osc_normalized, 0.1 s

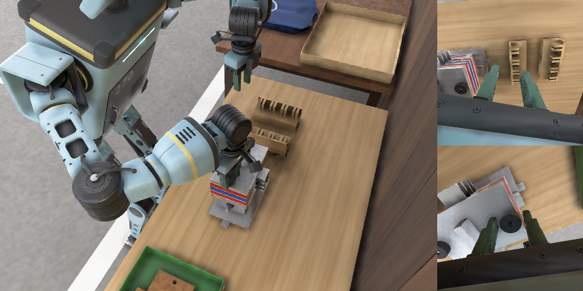R 504 -190 191, 0 -1 -100, -23 -97 1, 41. L 428 94 272, 1 0 -100, 31 95 0, 36. Base. Camera 714 -720 1005, -27 59 -77, 92 39 -2

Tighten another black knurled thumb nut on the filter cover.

[0.000, 0.000, 0.000, 0.002, -0.001, 0.333, 0.26, 0.000, 0.000, 0.000, 0.000, 0.000, 0.000, 0.35, 0.000, 0.000, 0.000]
